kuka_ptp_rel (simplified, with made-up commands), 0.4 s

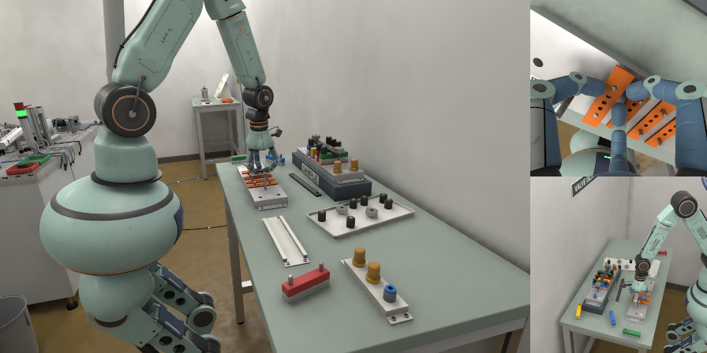R joints -22 23 128 1 19 110, 332 157 34, 1 7 -100, 1 -100 -7, 23, tips 0 -24 133, 15 9 132, -15 9 132. Torso joints 267. Base. Camera 116 -816 390, 21 91 -35, 97 -24 -4

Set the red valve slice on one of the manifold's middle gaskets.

PTP_REL {A1 -0.07, A2 -0.88, A3 0.11, A4 -0.08, A5 0.76, A6 0.14}
GRIP(38.4)
SET_thumb({thumb_x 0.0, thumb_y -3.2, thumb_z 0.1})
SET_index({index_x 7.2, index_y 4.0, index_z 0.1})
SET_middle({middle_x -7.1, middle_y 4.0, middle_z 0.1})
